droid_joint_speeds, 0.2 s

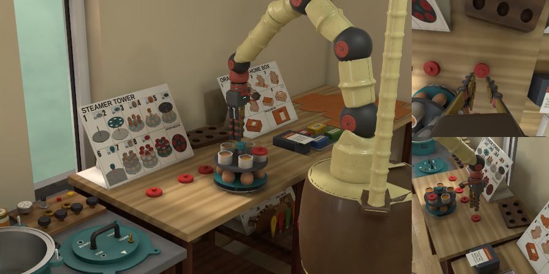R joints 37 14 33 91 1 44 -15, 477 -331 97, -1 2 -100, -39 -92 -2, 25. Torso joints 226. Base. Camera 75 1824 928, 22 -91 -36, -97 -24 0

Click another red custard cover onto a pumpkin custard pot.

[0.02, 0.20, 0.09, -0.09, 0.00, -0.21, -0.19, 0.81, 0.000, 0.000, 0.000, 0.00]
